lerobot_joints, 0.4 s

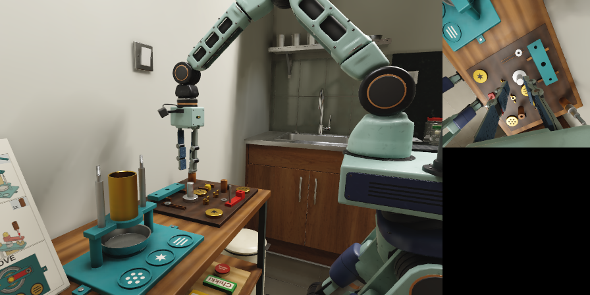R joints 0 37 4 96 -3 48 -72, 552 32 141, 0 1 -100, 98 -21 0, 37. Torso joints 350. Base. Camera 78 727 339, 45 -88 -17, -89 -46 1
{"j1.pos": -0.3, "j2.pos": 36.8, "j3.pos": 4.2, "j4.pos": 95.9, "j5.pos": -2.9, "j6.pos": 47.5, "j7.pos": -72.0, "grip.pos": 27, "t1.pos": 349.8, "forward.pos": 0.0, "left.pos": 0.0, "turn_left.pos": 0.0}

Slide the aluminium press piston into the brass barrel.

{"j1.pos": 1.4, "j2.pos": 39.9, "j3.pos": 3.9, "j4.pos": 96.5, "j5.pos": -3.4, "j6.pos": 43.6, "j7.pos": -73.6, "grip.pos": 27, "t1.pos": 349.8, "forward.pos": 0.0, "left.pos": 0.2, "turn_left.pos": 0.0}
